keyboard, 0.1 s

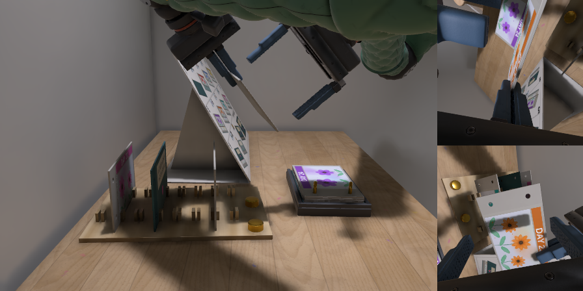R 95 72 632, -76 65 -6, -65 -76 -6, 110. L 25 65 704, 54 75 39, -79 60 -6, 2. Base. Camera 1092, 0 26 96, 100 1 0

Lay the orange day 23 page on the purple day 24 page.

R> a3 f2 L> d2 l1 x2
